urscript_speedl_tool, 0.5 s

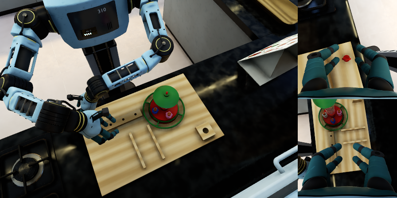R -131 626 206, 48 86 16, 31 0 -95, 25, tips 19 -21 131, 19 21 131, -19 21 131, -19 -21 131. L -303 799 347, -52 85 -9, -17 0 99, 39, tips 18 28 131, 19 -27 131, -19 -29 131, -19 28 131. Base. Camera 880, 1 89 46, 100 -1 0

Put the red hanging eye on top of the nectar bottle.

speedl(in_tool([0.000, 0.000, 0.000, 0.00, 0.00, 0.00]), a=5) # right
rq_move(196) # right
set_thumb([0.000, 0.000, 0.000]) # right
set_index([0.000, 0.000, 0.000]) # right
set_middle([0.000, 0.000, 0.000]) # right
set_ring([0.000, 0.000, 0.000]) # right
speedl(in_tool([-0.038, -0.004, 0.061, 0.00, 0.00, 0.00]), a=5) # left
rq_move(165) # left
set_thumb([0.000, 0.000, 0.000]) # left
set_index([0.000, 0.000, 0.000]) # left
set_middle([0.000, 0.000, 0.000]) # left
set_ring([0.000, 0.000, 0.000]) # left
set_base([0.000, 0.000, 0.000])
